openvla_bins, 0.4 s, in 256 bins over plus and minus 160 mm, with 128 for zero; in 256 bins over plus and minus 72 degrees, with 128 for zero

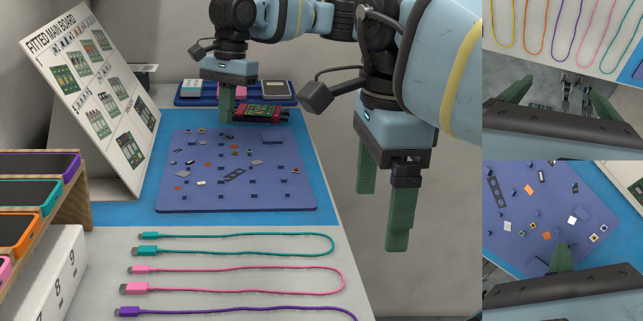R -31 -89 1092, -7 95 30, -83 -23 51, 0. L 149 52 574, 0 91 41, -4 -41 91, 110. Base. Camera 426, 0 -91 -41

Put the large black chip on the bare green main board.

131 136 129 129 87 109 0 128 128 128 128 128 128 255 128 128 128
